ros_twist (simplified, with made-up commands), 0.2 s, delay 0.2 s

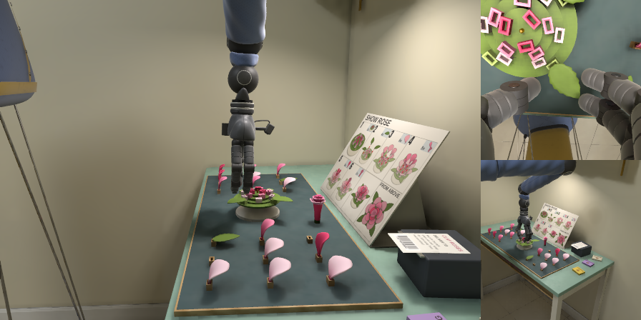R 670 -143 918, -8 -7 -99, -19 -98 8, 43, tips 0 -34 177, 15 31 178, -15 32 178. Base. Camera 435 -926 1174, 28 93 -23, 96 -30 -2

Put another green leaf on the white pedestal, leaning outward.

twist: {linear: {x: 0.121, y: 0.118, z: -0.001}, angular: {x: 0.02, y: -0.02, z: -1.81}}
gripper: {position: 0.043}
thumb: {thumb_x: 0.000, thumb_y: 0.000, thumb_z: 0.000}
index: {index_x: 0.000, index_y: 0.000, index_z: 0.000}
middle: {middle_x: 0.000, middle_y: 0.000, middle_z: 0.000}
cmd_vel: {linear: {x: 0.000, y: 0.000}, angular: {z: 0.00}}
